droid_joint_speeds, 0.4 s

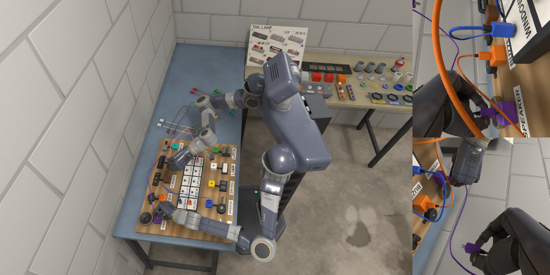R joints 20 59 -85 110 4 -73 2, 517 27 210, 76 -26 -59, 38 92 8, 3, tips 16 33 124, 16 58 125, 6 45 63, -10 43 56, -22 42 51. L joints 69 55 -100 87 77 -18 -79, 590 217 66, 74 11 -67, -28 95 -15, 2, tips 11 -34 125, 17 -57 126, 6 -45 63, -10 -43 56, -22 -42 51. Torso joints 649. Base. Camera 397 710 1289, -5 -61 -79, -100 9 0

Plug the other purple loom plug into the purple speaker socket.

[0.00, 0.00, 0.00, 0.00, 0.00, 0.00, 0.00, 1.00, 0.000, 0.000, 0.000, 0.000, 0.000, 0.000, 0.000, 0.000, 0.000, 0.000, 0.000, 0.000, 0.000, 0.000, 0.000, 0.02, 0.00, -0.02, -0.04, 0.16, 0.02, -0.17, 1.00, 0.002, -0.026, -0.015, 0.005, 0.028, -0.017, 0.000, 0.000, 0.000, 0.001, -0.004, -0.001, 0.000, 0.000, 0.000, 0.000, 0.000, 0.000, 0.000]
